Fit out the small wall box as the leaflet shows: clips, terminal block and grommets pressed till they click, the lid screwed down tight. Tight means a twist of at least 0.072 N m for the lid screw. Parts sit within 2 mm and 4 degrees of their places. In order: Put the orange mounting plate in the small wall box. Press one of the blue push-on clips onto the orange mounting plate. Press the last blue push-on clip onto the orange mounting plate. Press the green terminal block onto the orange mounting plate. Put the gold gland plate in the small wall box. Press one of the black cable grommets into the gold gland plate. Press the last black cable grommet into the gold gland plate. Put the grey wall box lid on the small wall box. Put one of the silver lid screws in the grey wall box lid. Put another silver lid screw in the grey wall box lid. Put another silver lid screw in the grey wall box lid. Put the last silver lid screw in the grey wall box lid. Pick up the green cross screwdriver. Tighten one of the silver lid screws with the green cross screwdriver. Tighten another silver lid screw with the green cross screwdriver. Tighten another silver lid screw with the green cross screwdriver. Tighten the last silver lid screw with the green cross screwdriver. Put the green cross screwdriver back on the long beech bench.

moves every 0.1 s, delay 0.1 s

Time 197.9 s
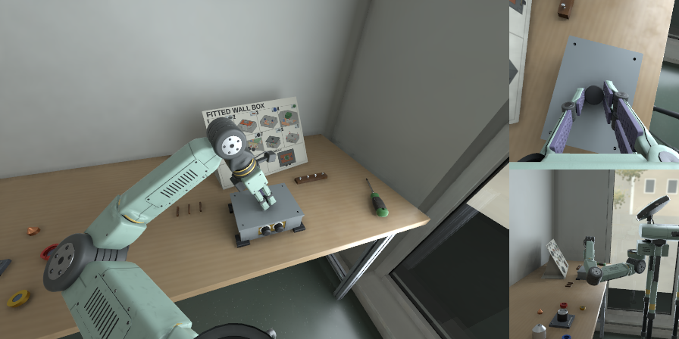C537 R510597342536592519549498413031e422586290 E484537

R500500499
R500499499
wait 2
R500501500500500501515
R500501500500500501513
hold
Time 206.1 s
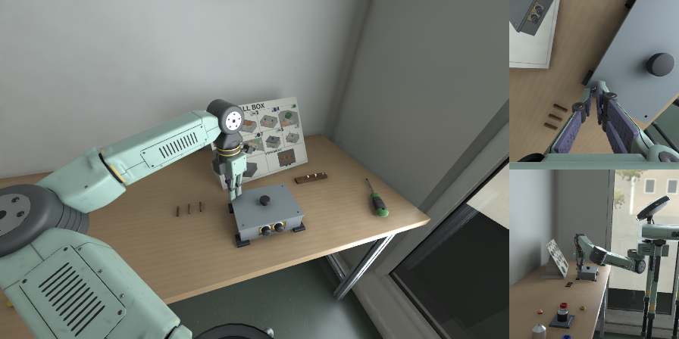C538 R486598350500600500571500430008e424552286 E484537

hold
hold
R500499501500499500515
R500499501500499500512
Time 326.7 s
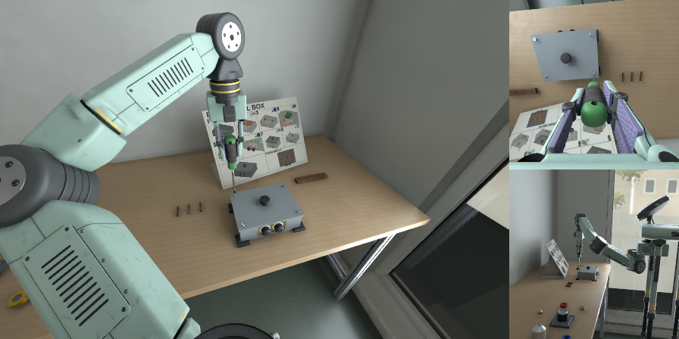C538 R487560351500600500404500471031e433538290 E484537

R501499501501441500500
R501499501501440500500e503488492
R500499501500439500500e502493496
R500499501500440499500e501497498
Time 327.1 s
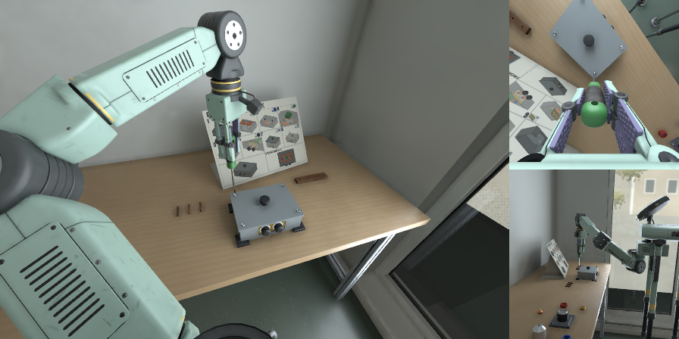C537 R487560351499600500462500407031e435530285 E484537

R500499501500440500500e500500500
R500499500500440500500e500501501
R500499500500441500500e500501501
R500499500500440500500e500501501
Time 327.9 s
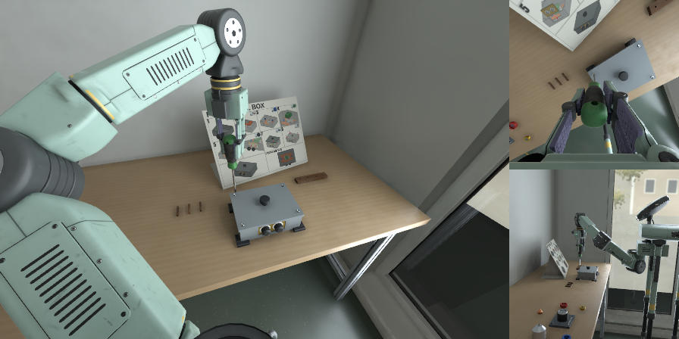C538 R487559351500600500599500483031e435529285 E484537

R500499500500441500500e500498499
R499499500500439500500e499500500
R500499499500439500500e499503502
R500500499500441500500e500501500
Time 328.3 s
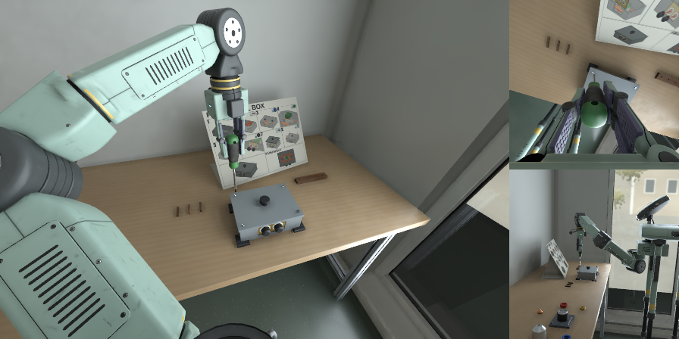C538 R487559351500600500575500566031e435529285 E484537

R500500499500441500500e500500499
R500499499500447500500e499503502
R500499500500456500500e499502501
R500500500500474500500
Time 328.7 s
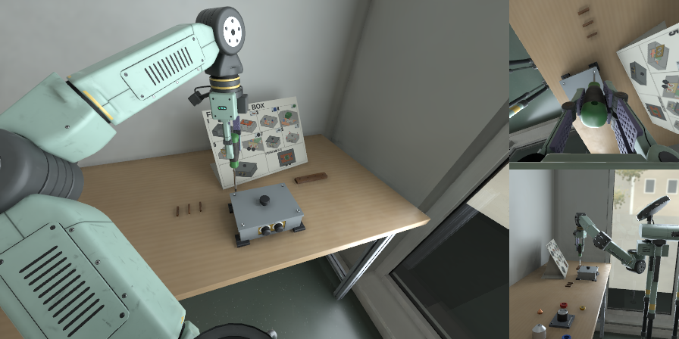C537 R487558351500600500503500600031e435530285 E484537

hold
hold
hold
R499504500
R497507499
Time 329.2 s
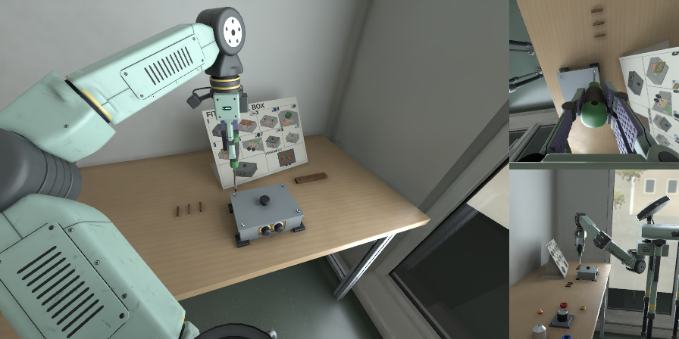C538 R487558351500600500488500599031e435529284 E484537

R497509499
R499509499500502499500
R500505500500518500500
R500503501499536500500
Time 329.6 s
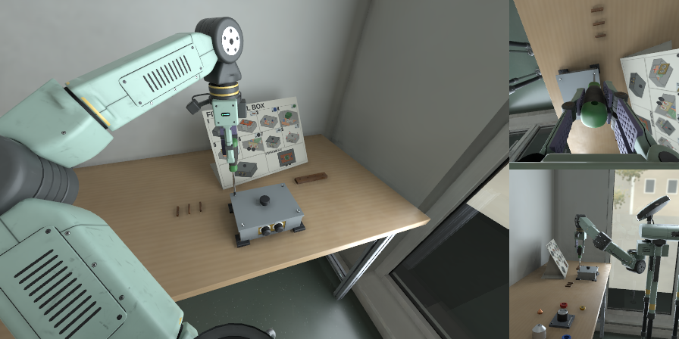C538 R486562351500600500489500599031e433531284 E484537

R500503502499549500500e496523517
R500503501500557500500
R500503501500560500500e498512508
R500503501500561500500e500503502
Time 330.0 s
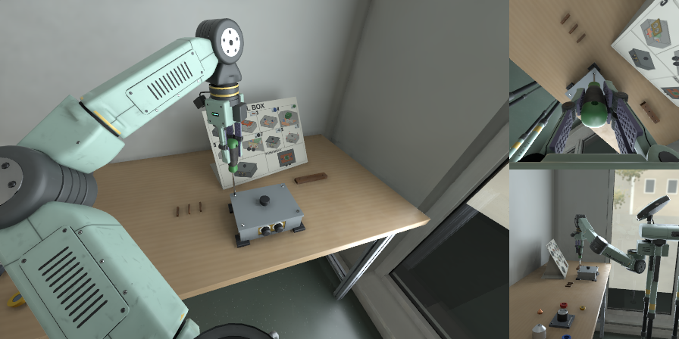C537 R486562351500600500552500585031e432539290 E484537

R500503501500560500500e500502501
R501503501500561500500e500501500
R501503501500562500500e500501501
R501503501500561500500e500503502
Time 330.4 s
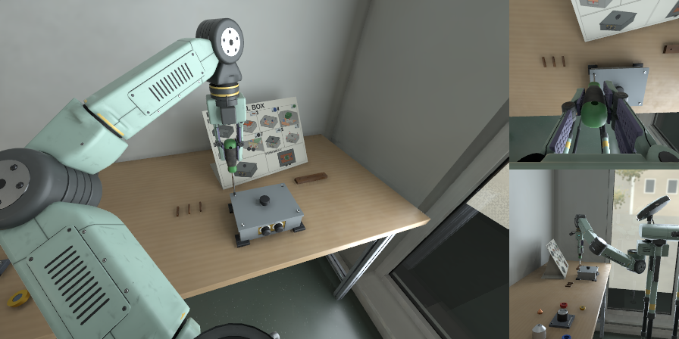C537 R487562351500600500599500513031e432539290 E484537

R501503501500561500500e500500500
R501503501500560500500e500501501
R501503500500561500500e499503501
R501503500500561500500e499500498
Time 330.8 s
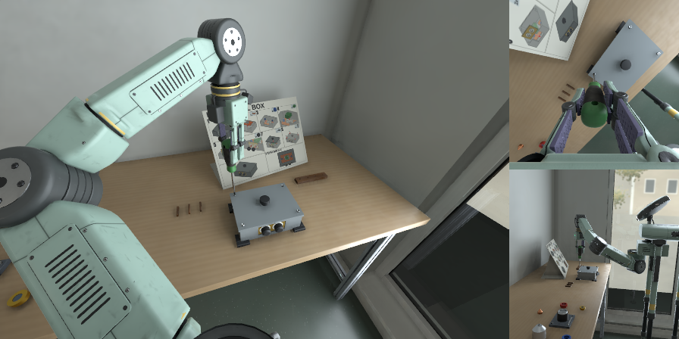C537 R487562351499600500572500430031e433539291 E484537

R501503500500561499500e498503500
R501503500500561499500e498503500
R501503500500561500500e499499498
R500503499500560500500e498500498
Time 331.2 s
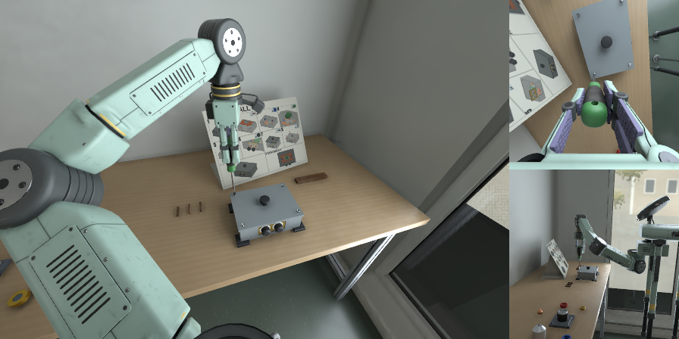C537 R487562351500600500490500401031e433539291 E484537

R500503499500561500500e498502499
R500503500500560500500e499502500
R500503500499562500500e499503501
R500502500500557499500e499499498
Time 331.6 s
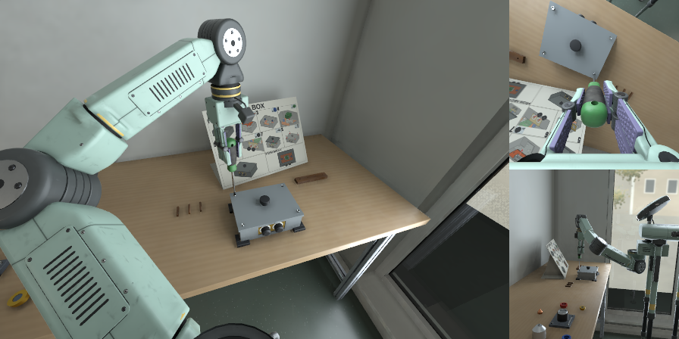C537 R487562351499600501416500446031e432539290 E484537

R500498500500536499500
R500493501500510499500
R501493501500478499500
R501496500500453500500
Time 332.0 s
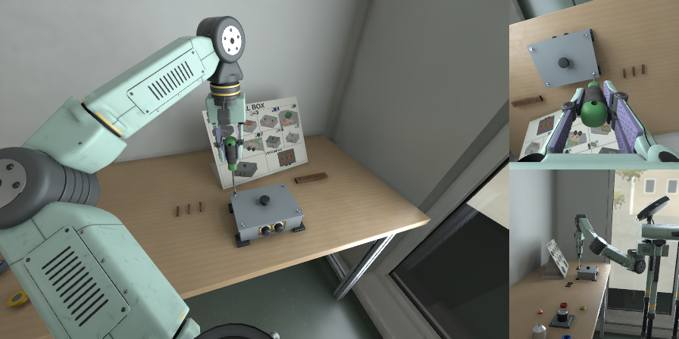C538 R487561351500600500400500494031e432538290 E484537

R501498500500443500500
R501499501500440500500e505483489
R500499501500441500500e503492495
R500499501500440500500e501499500
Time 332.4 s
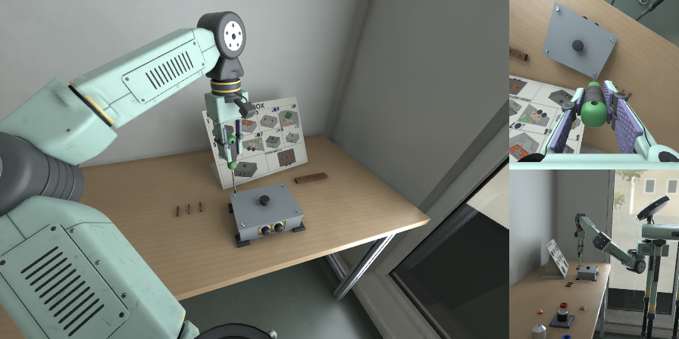C537 R488560351500600500433500426031e434530285 E484537

R500499501500439500500e500500501
R500499501500440500500e501498500
R500499501500440500500e501499500
R500499500500440500500e500501501
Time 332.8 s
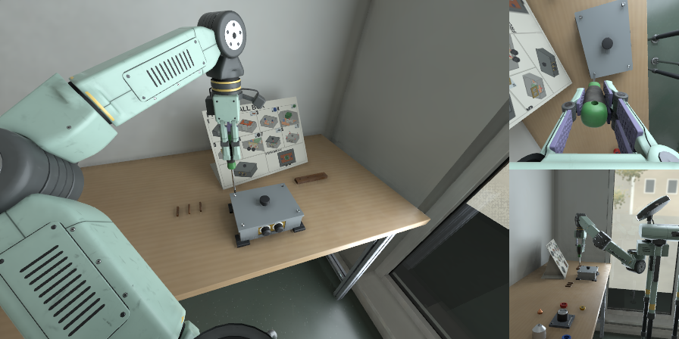C538 R488560351500600500515500401031e435530285 E484537

R500499500500439500500e500502502
R500499500500439500500e500500500
R500499500500441500500e500500501
R500499500500441500500e500501501
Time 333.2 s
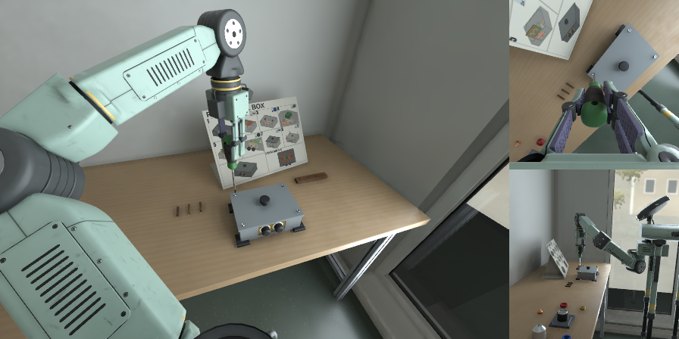C538 R488559351500600500587500451031e435530285 E484537

R500499500500440500500e501498499
R500499499500440500500e501498498
R500499499500440500500e499500500
R500499499500440500500e500499499
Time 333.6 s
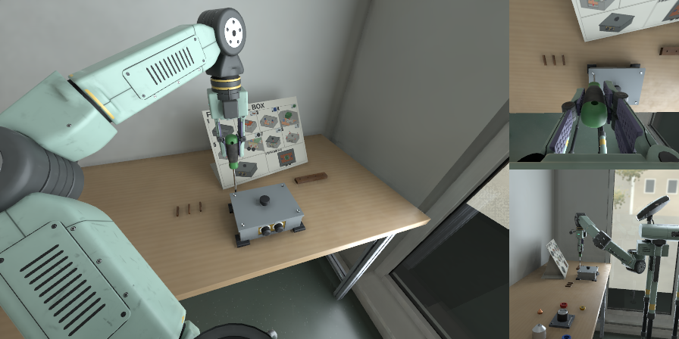C538 R488559351500600500593500537031e435529285 E484537

R500500499500441500500e501497498
R500500499500441500500e500499498
R500499500500446500500e499502501
R500500500500457500500
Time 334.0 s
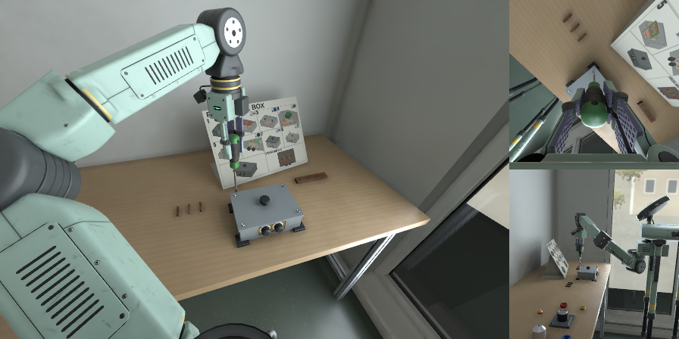C538 R488559351500600500529500596031e435529284 E484537

R500500500500474500500e501496497
hold
hold
hold
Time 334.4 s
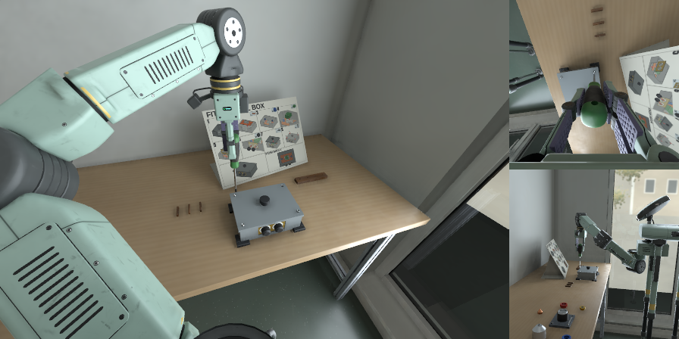C537 R487559351500600500488500599031e435528284 E484537

R498504499
R497508499
R497509500
R499508500500502500500
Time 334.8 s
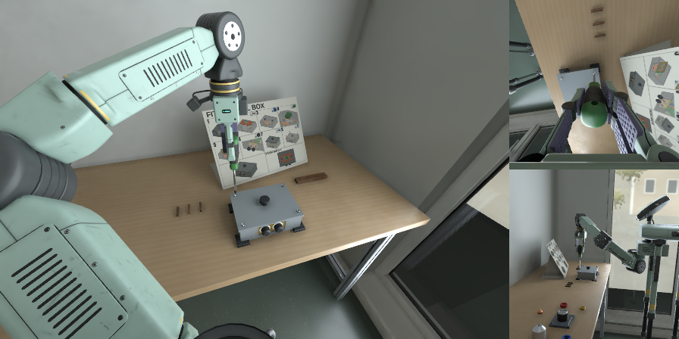C538 R487560351500600500489500599031e434529283 E484537

R499505500500517500500
R500503500500534499500
R499503501499548499500
R500503502499557500500
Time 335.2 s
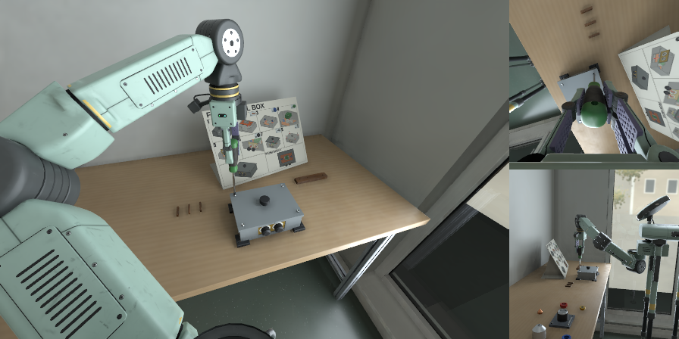C537 R486562351500600501513499599031e433533285 E484537

R500503501500559500500
R500503501500560500500e499512508
R500503501500561500500e500501501
R501503501500562500500e500497498
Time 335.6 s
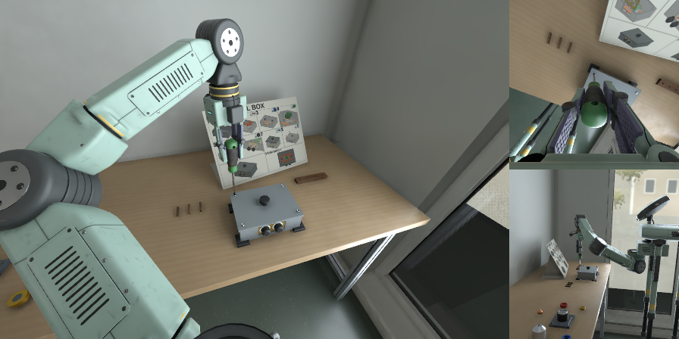C537 R486562351500600500583500555031e432540290 E484537

R501503501500562500500e500502502
R501503501500560500500e500502501
R501503501500561500500e500500500
R501503501500560500500e499502501
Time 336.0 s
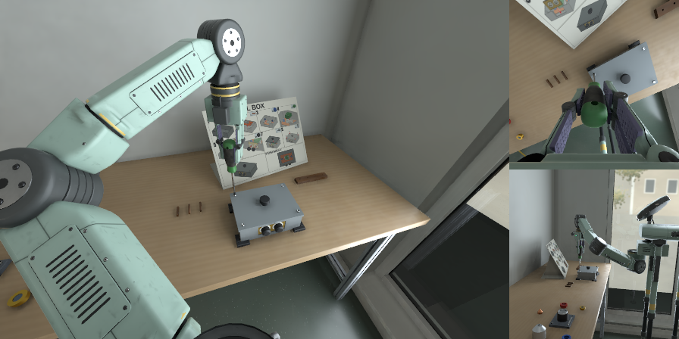C537 R487562351499600500595500468031e433539291 E484537

R501503501500561500500e499501500
R501503500500560499500e499501499
R501503500500561499500e498502499
R501503500500561499500e498502499
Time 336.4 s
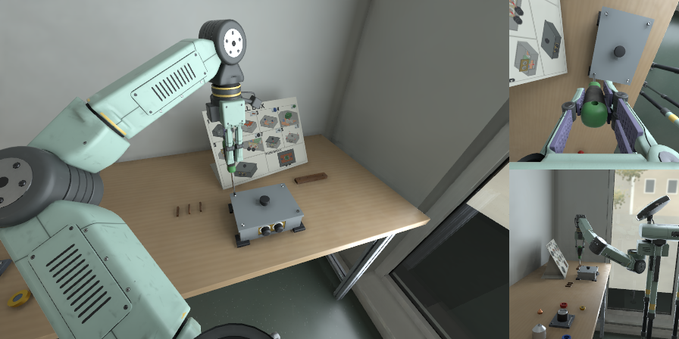C537 R487562351499600500535500406031e433539291 E484537

R501503499500560500500e498503500
R501503499500562499500e498502499
R500503500500561499500e498503499
R500503500500561499500e498505500
